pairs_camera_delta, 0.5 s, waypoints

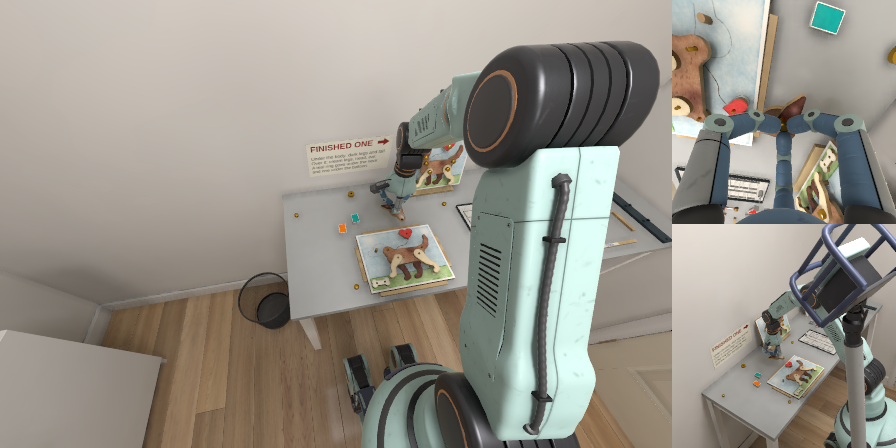R 188 -59 753, 0 58 81, 11 -81 58, 9, tips 0 -13 133, 11 6 132, -11 6 133. Base. Camera 665, 0 -58 -81

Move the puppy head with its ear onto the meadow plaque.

position x=-11 y=+28 z=-20 rotation rx=-0.1 ry=+21.6 rz=+30.2 grip=-9 thumb thumb_x=+0 thumb_y=+2 thumb_z=-2 index index_x=-3 index_y=-2 index_z=-2 middle middle_x=+4 middle_y=-2 middle_z=-3 | base forward=+0 left=+0 turn_left=+0.0
